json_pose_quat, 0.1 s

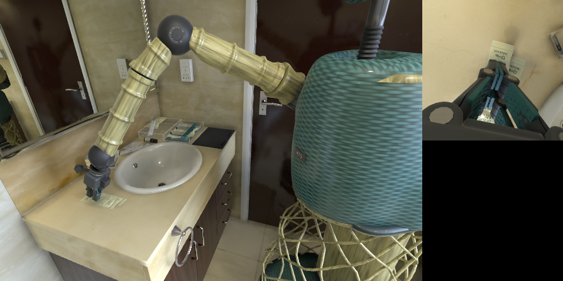R 936 -259 40, 41 -23 -88, -50 -86 0, 0. Base. Camera 573 553 634, -15 -88 -45, -98 19 -4
{"arm": {"position": [0.936, -0.259, 0.040], "rotation": [0.062, 0.937, -0.253, 0.234], "gripper": 0.000}, "base": [0.000, 0.000, 0.000]}

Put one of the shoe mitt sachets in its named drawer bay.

{"arm": {"position": [0.940, -0.251, 0.025], "rotation": [0.064, 0.935, -0.256, 0.237]}}
